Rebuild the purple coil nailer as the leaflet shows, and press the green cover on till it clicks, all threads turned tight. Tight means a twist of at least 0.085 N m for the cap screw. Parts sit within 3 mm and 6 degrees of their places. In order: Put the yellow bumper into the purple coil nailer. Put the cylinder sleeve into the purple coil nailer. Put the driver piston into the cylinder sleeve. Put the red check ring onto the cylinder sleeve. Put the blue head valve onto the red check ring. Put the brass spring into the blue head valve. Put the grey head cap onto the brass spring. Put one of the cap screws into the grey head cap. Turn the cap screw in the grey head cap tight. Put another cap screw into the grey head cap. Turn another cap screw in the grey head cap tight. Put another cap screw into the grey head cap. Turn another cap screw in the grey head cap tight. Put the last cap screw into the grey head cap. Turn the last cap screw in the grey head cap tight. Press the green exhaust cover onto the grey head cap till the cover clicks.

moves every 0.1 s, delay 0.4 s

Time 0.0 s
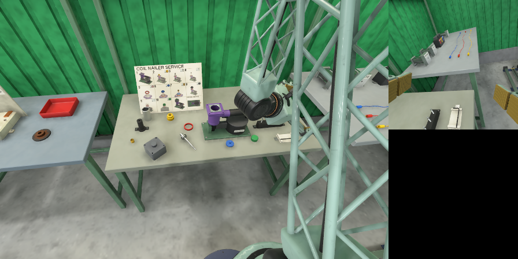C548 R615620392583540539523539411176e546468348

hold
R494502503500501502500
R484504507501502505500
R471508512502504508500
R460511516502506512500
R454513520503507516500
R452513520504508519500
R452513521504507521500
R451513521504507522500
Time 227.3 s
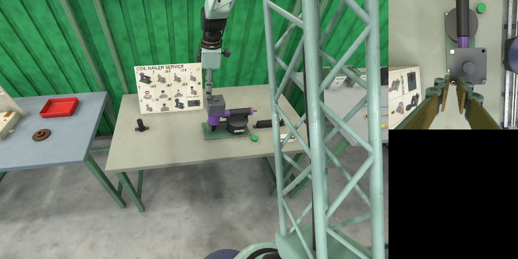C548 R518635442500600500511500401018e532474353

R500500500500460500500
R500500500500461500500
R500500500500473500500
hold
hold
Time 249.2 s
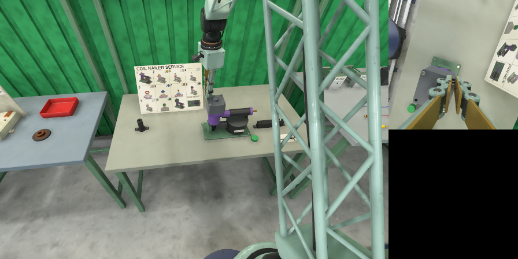C548 R518635442500600500484500599007e532474353

hold
hold
R500500500
hold
hold
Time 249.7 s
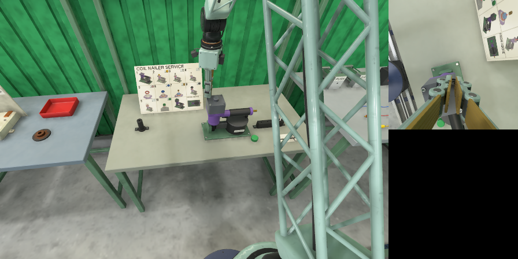C547 R518635442500600500527500596008e532474353

hold
R500500500500500500510
R500500500500500500509
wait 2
R500500500500498500500
R500500500500485500500
R500500500500469500500
R500501500500461500500
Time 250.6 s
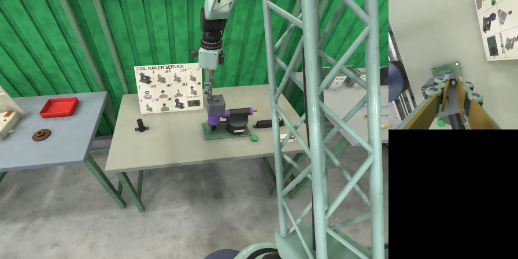C548 R518635442500600500527500596017e532474353

R500500500500460500500
R500500500500461500500
R500500500500461500500
R500500500500463500500
R500500500500477500500
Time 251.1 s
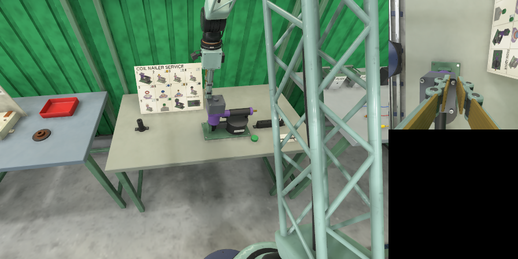C548 R518635442500600500481500598017e532474353

R500500500500492500500
hold
R500500500500501500483
hold
hold
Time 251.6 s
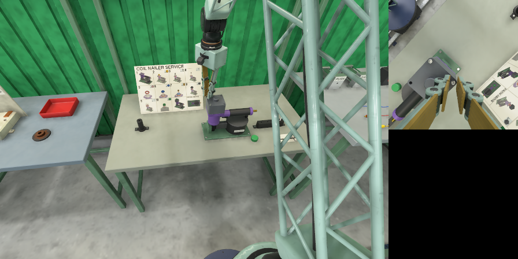C548 R518635442500600501430500571017e532474353

hold
hold
hold
R500500500500503500500
R500500500500516500500
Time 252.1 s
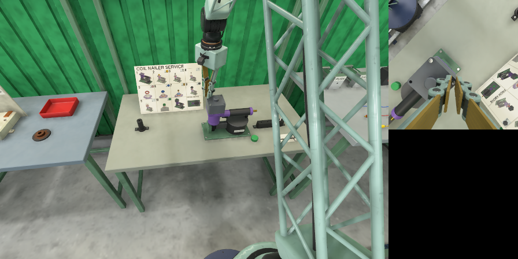C548 R518635442500600500430500571008e532474353

R500500500500530500500
R500500500500530500500
R500500500500523500500
R500500500500519500500
R500500500500518500500
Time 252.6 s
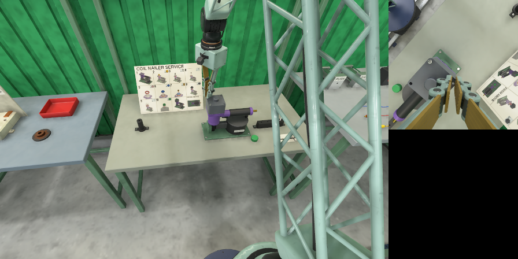C548 R518635442500600500437500578008e532474353

R500501500500518500500
R500501500500518500500
R500500500500517500500
R500501500500516500500
R500501500500510500500
